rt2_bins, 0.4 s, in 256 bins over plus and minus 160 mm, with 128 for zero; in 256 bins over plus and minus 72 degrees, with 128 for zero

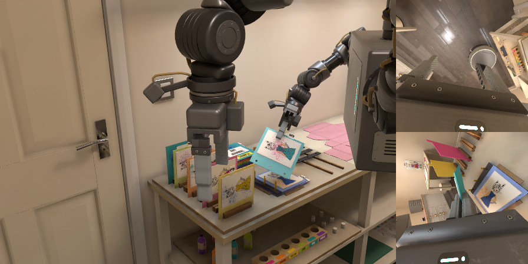R 333 -369 972, 30 77 -56, 20 -63 -75, 4. L 383 501 1247, 0 0 -100, 0 -100 0, 110. Base. Camera 258 1029 1521, 25 -90 -35, -97 -25 -4

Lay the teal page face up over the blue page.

0 120 121 104 151 131 110 255 128 128 128 128 128 128 0 128 128 128
